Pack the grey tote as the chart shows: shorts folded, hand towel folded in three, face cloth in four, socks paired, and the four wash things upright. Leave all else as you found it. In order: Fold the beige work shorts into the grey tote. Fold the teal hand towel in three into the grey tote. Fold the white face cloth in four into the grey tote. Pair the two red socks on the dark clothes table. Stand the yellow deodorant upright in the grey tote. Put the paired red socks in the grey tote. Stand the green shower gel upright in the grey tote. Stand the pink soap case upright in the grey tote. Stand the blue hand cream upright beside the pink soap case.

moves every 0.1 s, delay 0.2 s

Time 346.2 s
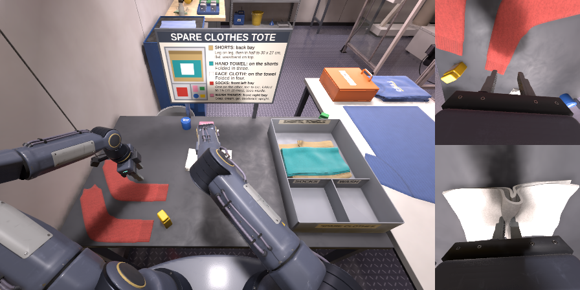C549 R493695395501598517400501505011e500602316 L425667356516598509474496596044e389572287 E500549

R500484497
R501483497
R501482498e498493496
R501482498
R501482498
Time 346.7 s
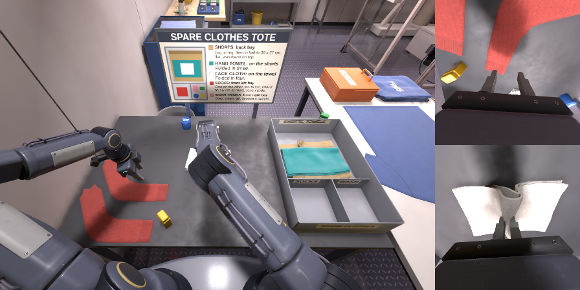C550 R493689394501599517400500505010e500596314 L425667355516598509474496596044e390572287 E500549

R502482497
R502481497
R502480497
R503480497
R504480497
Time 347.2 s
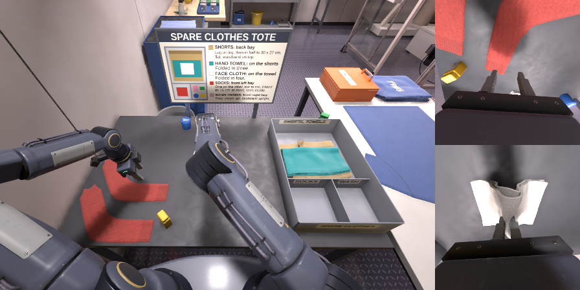C550 R493679393501599517400500505010e499590311 L425667355516598509474496596044e390572286 E500549

R504480497
R503479496
R503478496
R504479496
R504479497e501491495
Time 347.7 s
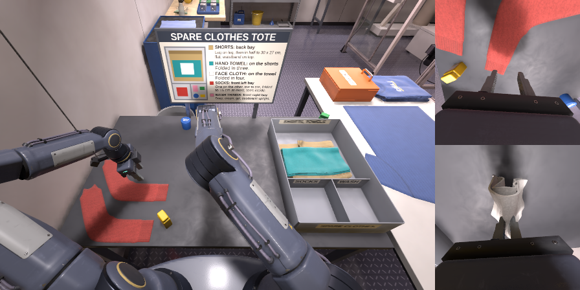C550 R494669392501599517400500505010e500583308 L425667355516598509474496596044e389572286 E500549

R503487497e499497497
hold
hold
hold
hold
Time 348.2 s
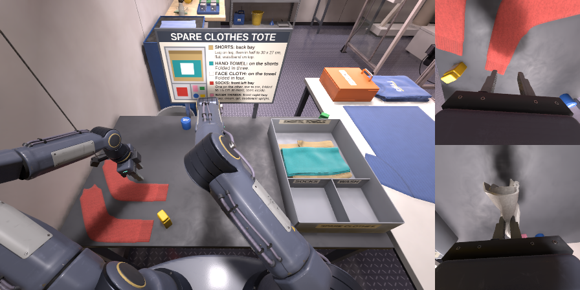C550 R495661391501599517400500505010e501579306 L425667356516598509474496596044e389572287 E500549

hold
hold
hold
hold
hold
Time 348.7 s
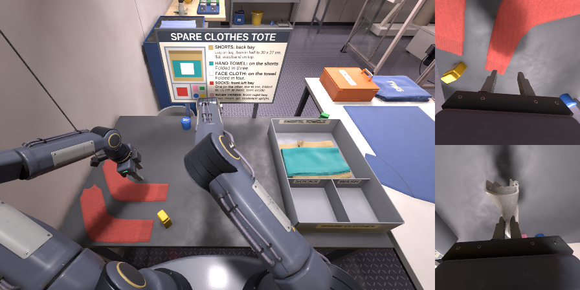C550 R495661391501599517400500505010e501579306 L425667356516598509474496596044e390572287 E500549

hold
hold
hold
hold
hold
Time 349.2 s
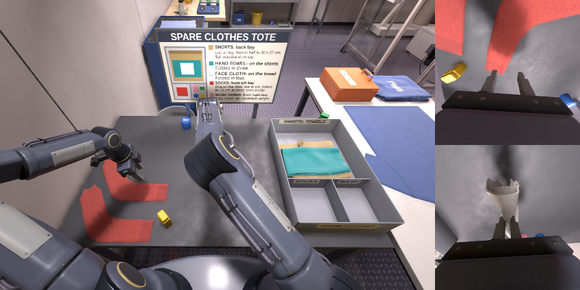C550 R495661391501599517400500505010e501579306 L425667356516598509474496596044e390572287 E500549

hold
hold
hold
hold
hold
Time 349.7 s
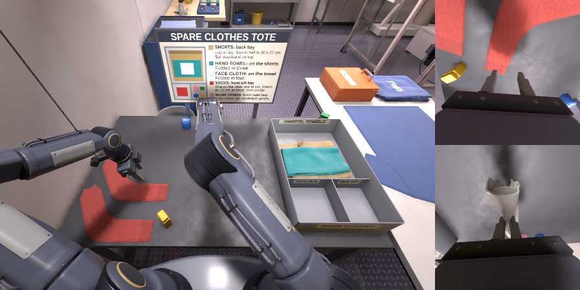C550 R495661391501599517400500505010e501579306 L425667356516598509474496596044e389572287 E500549

hold
hold
hold
hold
R510486498501505501500
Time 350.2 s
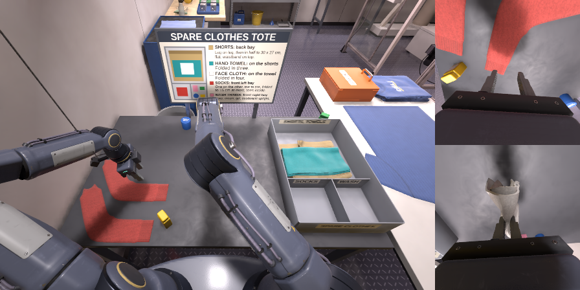C550 R495661391501599517400500505010e501579306 L425667356516598509474496596044e389572287 E500549

R518472498503511501500
R522466498503513501500
R524469498502513501500
R525472499502513501500
R525475499503513500500
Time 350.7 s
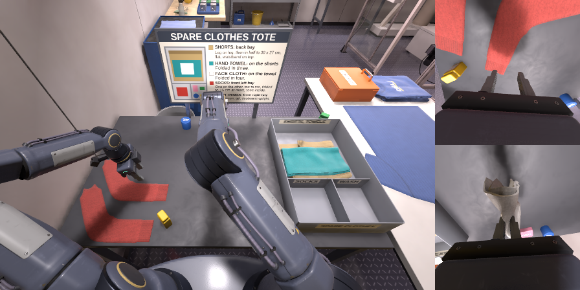C549 R501652391502598520401499517010e502573303 L425667356516598509474496596044e389572287 E500549

R526479499503513500500e502492495
R526484499502513501500e503495498
R528487499502513501500e505495500
R530490499502512501500e507495501
R531491500502512502500e508496503
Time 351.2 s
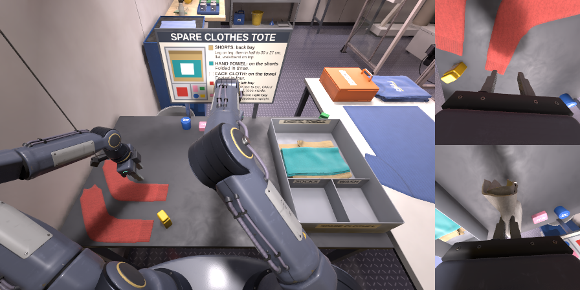C549 R514640391506597523408496540009e505567300 L425667356516598509474496596044e389572287 E500549

R533491501501512502500
R533493501501512501500
R534493501502512501500
R535493501502512502500
R536494502501512502500
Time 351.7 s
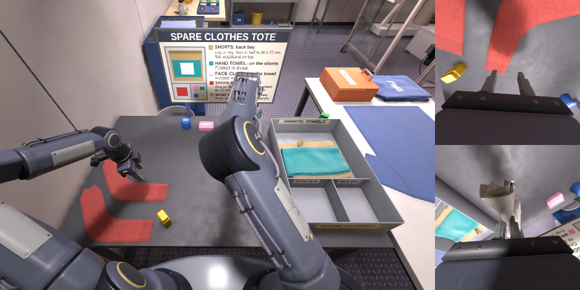C550 R530635391508597524419492559009e510564301 L425667356516598509474496596044e389572287 E500549

R536495502502512501500e511501510
R536495502502512501500e510502510
R536496502502512502500e512502511
R535497502502512502500
R535498502502512502500
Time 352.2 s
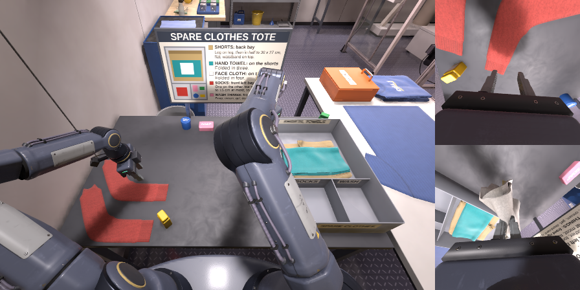C550 R549633393511596525435488575009e516563305 L425667356516598509474496596044e389572287 E500549

R533498502502511502500
R534498502502512502500
R533499503502512502500
R534501503502512502500
R534501502502512502500e515509513
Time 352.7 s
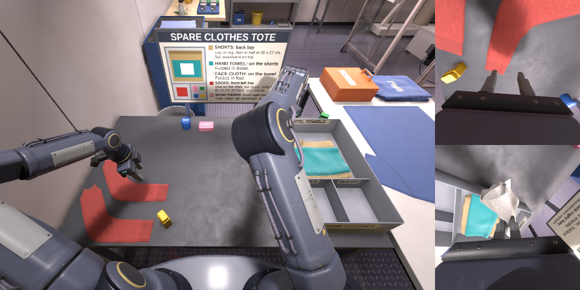C550 R567632394513596526452483586009e524563311 L425667356516598509474496596044e389572287 E500549

R534501502502511502500
R533502503502511502500
R533502503502512502500
R533503503502512502500
R531503503502511502500
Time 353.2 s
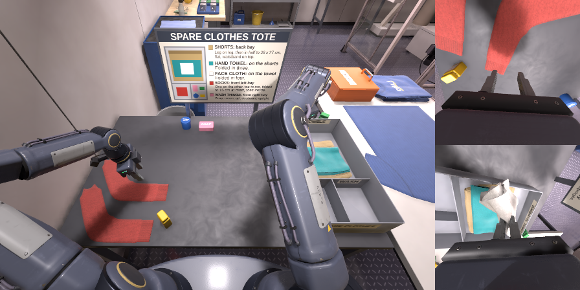C550 R585633397515596526472479594009e533566317 L425667355516598509474496596044e389572286 E500549

R529503503502512502500
R528504503503512502500
R526505503503511502500e516513511
R525509503
R524514503
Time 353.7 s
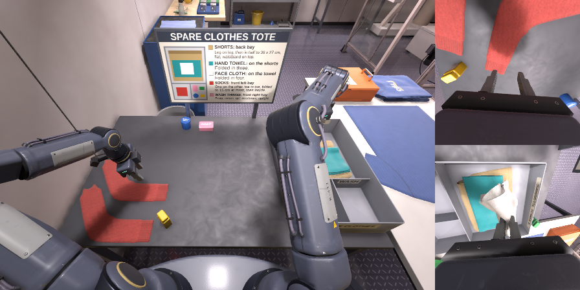C550 R601635399517595525494475597009e544571322 L425667355516598509474496596044e389572286 E500549

R522521502500501500500
R521527502
R519531503
R517531503
R510520501
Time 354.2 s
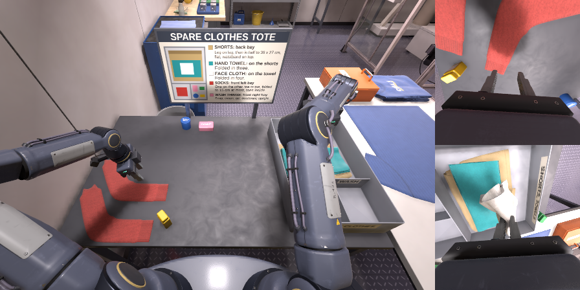C550 R613644401517595525500475597009e553579327 L425667355516598509474496596044e389572286 E500549

R504506499
hold
hold
hold
hold
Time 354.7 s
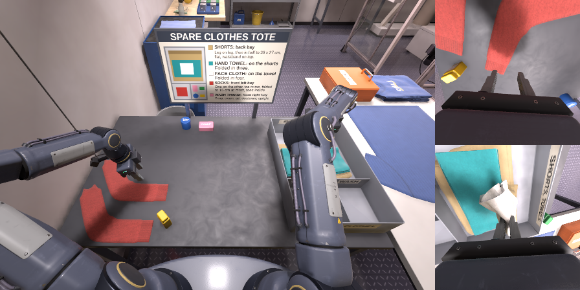C550 R618653402517595525500474597009e557583329 L425667355516598509474496596044e389572286 E500549

hold
hold
hold
hold
hold
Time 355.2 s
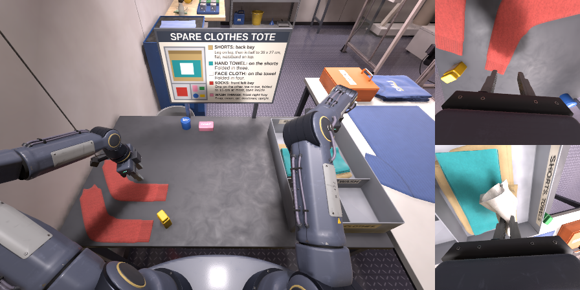C550 R618653402517595525500474597009e557583329 L425667355516598509474496596044e389572286 E500549

hold
hold
R500500498
R500504496
R500509493
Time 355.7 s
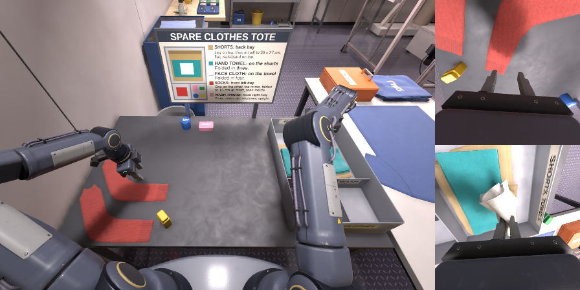C550 R618653402517595525500474597009e557583329 L425667355516598509474496596044e389572286 E500549

R500511492
R500511492e495504502
R500511491
R500510491
R500509492501500500500
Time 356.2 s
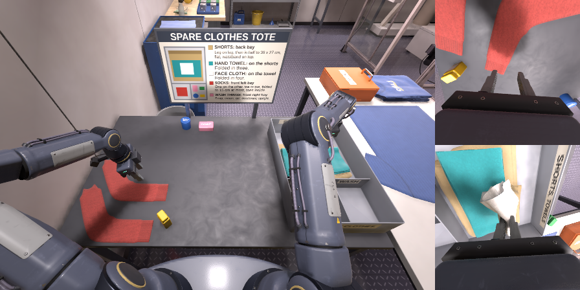C550 R618658399517595525500474597009e555584329 L425667355516598509474496596044e389572286 E500549

R500509492502500500500
R501509492
R501509492502500500500
R500509492503501500500
R500508492503501500500
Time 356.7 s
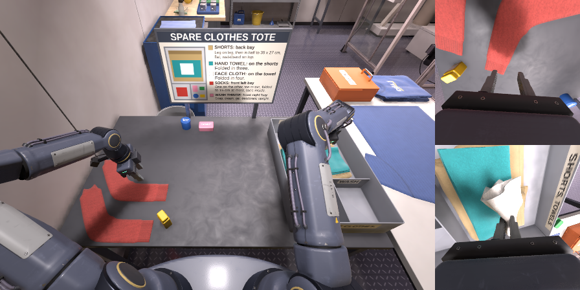C550 R618664395517595527500473596009e553583329 L425667355516598509474496596044e389572286 E500549

R500508492502500500500
R500508492502500500500
R500508492503500500500
R501508491504500501500
R501508491504500501500
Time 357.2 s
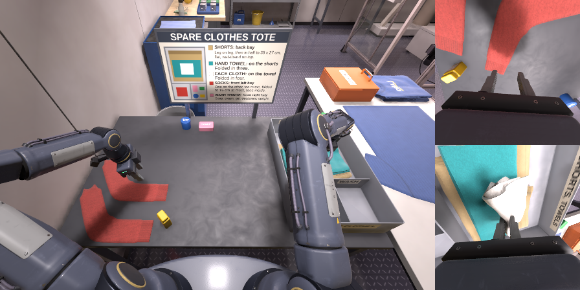C550 R618669391518593531500468595009e553581328 L425667355516598509474496596044e389572286 E500549

R501508490504500500500
R500508490504500500500
R500508490504500500500e504496498
R500508490504500500500
R500507491504500500500
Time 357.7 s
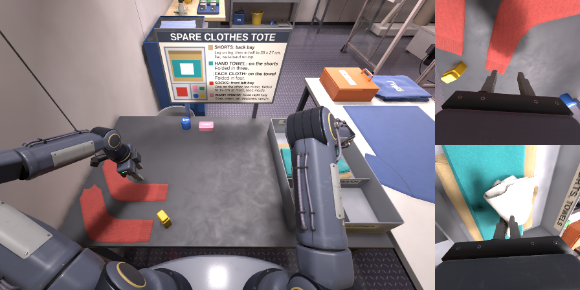C550 R618673387517591538500462592009e555577326 L425667355516598509474496596044e389572286 E500549

R501504494
hold
R500499499
hold
hold
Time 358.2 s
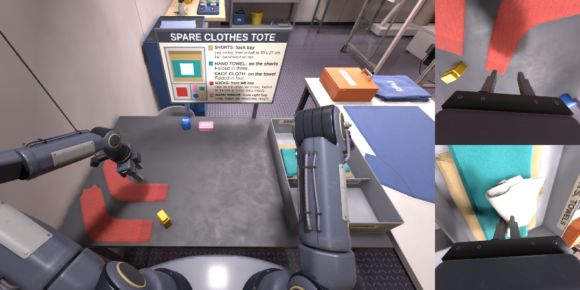C550 R618677384517589542500458591009e558575325 L425667356516598509474496596044e389572287 E500549

hold
R500502496501500500500
R500504494502500500500
R500505492503500500500
R500505492503501500500
R500505492503501500500
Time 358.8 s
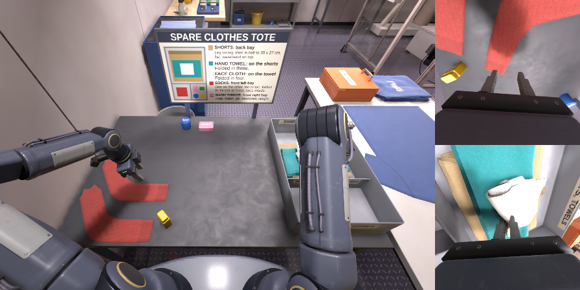C550 R618678382517589543499456590009e559574324 L425667355516598509474496596044e389572287 E500549

R501504493
R501504492502500500500
R500503492
R500503492502500501500
R500503493
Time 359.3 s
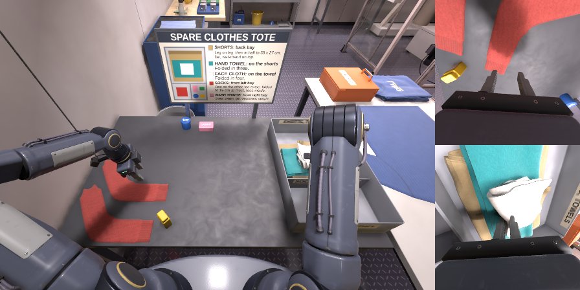C550 R618681378518587546500453588009e564571322 L425667356516598509474496596044e389572287 E500549

hold
R500500498
hold
hold
R500494502499499500500
R500488505496499500500
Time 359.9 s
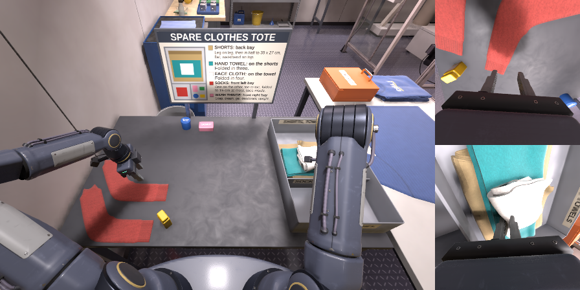C550 R618682376517586547500452588009e567570321 L425667356516598509474496596044e389572287 E500549

R500484506495500500500
R500484505495501500500
R500483504495501499500
R501483504494500499500
R500483505494500500500
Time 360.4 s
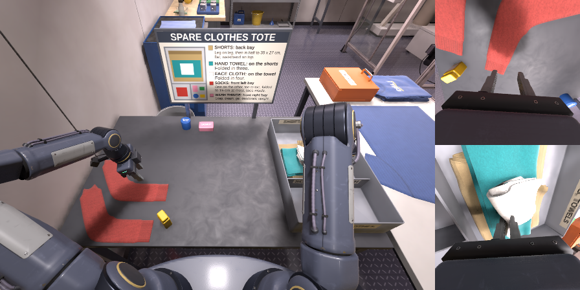C550 R618675379517590540500459591009e560571322 L425667356516598509474496596044e389572287 E500549

R500482504493500500500
R500482503492500500500
R499482503492500500500
R499480503493500500500
R499480503493500500500
